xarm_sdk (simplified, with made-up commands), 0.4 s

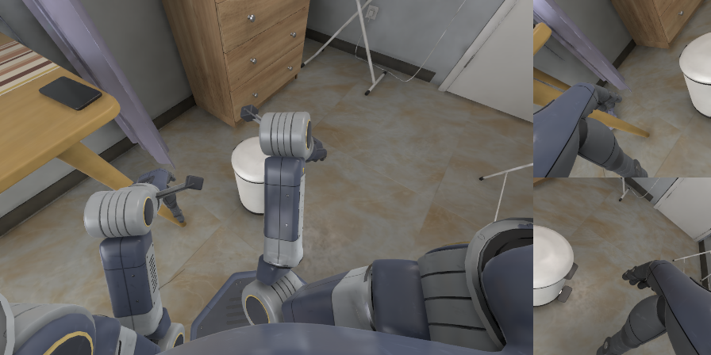R 415 -113 657, 0 10 -100, 69 -72 -7, 96, tips 15 -12 123, 21 106 124, 4 106 125, -13 107 122, -28 104 102. L 375 195 623, 8 -4 -100, -95 -30 -6, 96, tips 15 12 123, 21 -106 124, 4 -106 125, -13 -107 122, -28 -104 102. Camera 101 -7 1108, 54 -6 -84, -11 -99 0
right.set_servo_cartesian([414.8, -113.4, 656.9, -176.1, -3.8, 43.3])
right.set_gripper_position(850)
right.move_thumb(14.9, -12.0, 123.1)
right.move_index(21.1, 105.6, 124.2)
right.move_middle(3.9, 106.3, 125.3)
right.move_ring(-12.6, 106.7, 121.6)
right.move_little(-28.2, 104.3, 102.2)
left.set_servo_cartesian([374.5, 194.8, 623.2, -176.4, -3.8, -72.6])
left.set_gripper_position(850)
left.move_thumb(15.0, 12.0, 123.1)
left.move_index(21.1, -105.6, 124.2)
left.move_middle(4.0, -106.2, 125.3)
left.move_ring(-12.6, -106.9, 121.5)
left.move_little(-28.2, -104.4, 102.2)

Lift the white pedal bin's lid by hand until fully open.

right.set_servo_cartesian([414.9, -113.5, 619.5, -176.1, -3.9, 43.3])
left.set_servo_cartesian([374.2, 194.9, 585.4, -176.4, -3.8, -72.5])
